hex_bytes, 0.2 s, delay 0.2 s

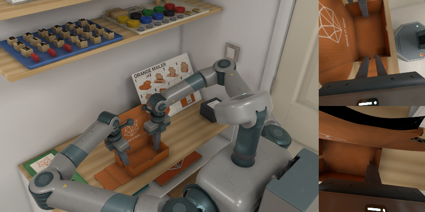R 2 1027 1128, -2 100 0, 74 2 67, 0. L -140 991 997, 17 97 17, 66 2 -75, 24. Base. Camera 1055, 1 57 82, 100 -2 0

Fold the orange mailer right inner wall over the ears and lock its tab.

8017B27E89CB7F87FAFFF8097F17DA800800800C5D800800800
